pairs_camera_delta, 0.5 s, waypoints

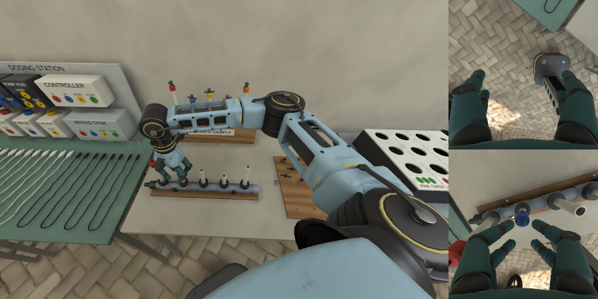R -165 84 527, 0 69 73, 95 22 -20, 26, tips 18 -21 131, 19 21 131, -19 20 131, -19 -21 131. L -462 236 216, 0 68 73, 87 -36 34, 112, tips 19 66 131, 19 -66 131, -19 -66 131, -19 66 131. Base. Head -29 47. Camera 1388, 0 -68 -73

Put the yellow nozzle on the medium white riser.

R: position x=+84 y=-62 z=-37 rotation rx=+0.1 ry=+3.8 rz=+4.2 grip=+11 thumb thumb_x=+0 thumb_y=-5 thumb_z=+0 index index_x=+0 index_y=+6 index_z=+0 middle middle_x=+0 middle_y=+6 middle_z=+0 ring ring_x=+0 ring_y=-5 ring_z=+0 | L: position x=+0 y=+0 z=+0 rotation rx=+0.0 ry=-0.1 rz=+0.0 | base forward=+0 left=+0 turn_left=+0.0 | head pan=+0.1 tilt=+0.0
